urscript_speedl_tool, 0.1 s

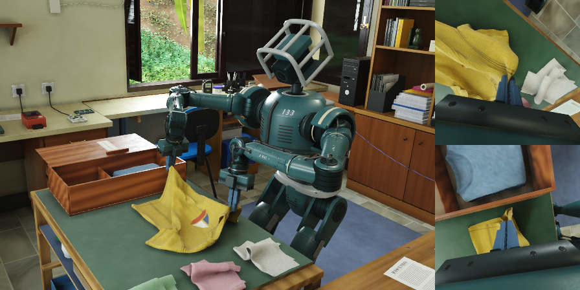R -164 624 1552, -16 97 20, 82 2 57, 2. L 72 658 1299, -9 99 -14, 82 -1 -57, 3. Base. Camera 764, 1 32 95, 100 -3 0

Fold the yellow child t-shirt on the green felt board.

speedl(in_tool([0.000, 0.000, 0.000, 0.00, 0.00, 0.00]), a=5) # right
rq_move(243) # right
speedl(in_tool([0.000, 0.000, 0.000, 0.00, 0.00, 0.00]), a=5) # left
rq_move(251) # left
set_base([0.000, 0.000, 0.00])
